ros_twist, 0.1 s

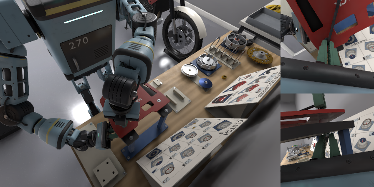R 517 -109 167, 50 74 44, 83 -56 0, 11. L 521 -105 253, 1 -1 -100, 70 72 0, 4. Base. Camera 717 -216 771, -42 39 -82, 63 77 5

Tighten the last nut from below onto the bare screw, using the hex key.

right_twist: {linear: {x: -0.004, y: -0.007, z: 0.000}, angular: {x: -0.01, y: 0.00, z: 0.52}}
right_gripper: {position: 0.000}
left_twist: {linear: {x: 0.000, y: 0.000, z: 0.000}, angular: {x: 0.00, y: 0.00, z: 0.00}}
left_gripper: {position: 0.000}
cmd_vel: {linear: {x: 0.000, y: 0.000}, angular: {z: 0.00}}
